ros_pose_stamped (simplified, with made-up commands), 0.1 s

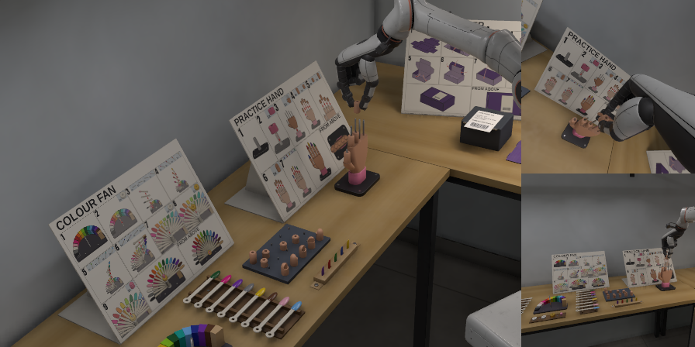R 720 101 254, 0 0 -100, 91 42 0, 4, tips 22 47 177, 23 81 178, 9 64 89, -14 61 80, -31 60 72. Base. Camera -857 1221 1200, 76 -40 -51, -49 -87 -6
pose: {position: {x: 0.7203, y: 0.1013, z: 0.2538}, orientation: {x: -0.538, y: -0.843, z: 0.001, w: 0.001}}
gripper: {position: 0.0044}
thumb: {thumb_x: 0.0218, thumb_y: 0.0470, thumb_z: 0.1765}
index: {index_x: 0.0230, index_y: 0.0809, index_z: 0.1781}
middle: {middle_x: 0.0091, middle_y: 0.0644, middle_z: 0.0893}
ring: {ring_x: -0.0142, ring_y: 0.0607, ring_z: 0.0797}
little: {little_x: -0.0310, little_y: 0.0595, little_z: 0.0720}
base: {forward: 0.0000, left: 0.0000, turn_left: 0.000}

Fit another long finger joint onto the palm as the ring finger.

pose: {position: {x: 0.7271, y: 0.0890, z: 0.2382}, orientation: {x: -0.531, y: -0.847, z: 0.001, w: -0.002}}
gripper: {position: 0.0000}
thumb: {thumb_x: 0.0218, thumb_y: 0.0575, thumb_z: 0.1737}
index: {index_x: 0.0238, index_y: 0.0702, index_z: 0.1753}
middle: {middle_x: 0.0090, middle_y: 0.0637, middle_z: 0.0895}
ring: {ring_x: -0.0148, ring_y: 0.0606, ring_z: 0.0799}
little: {little_x: -0.0302, little_y: 0.0592, little_z: 0.0723}
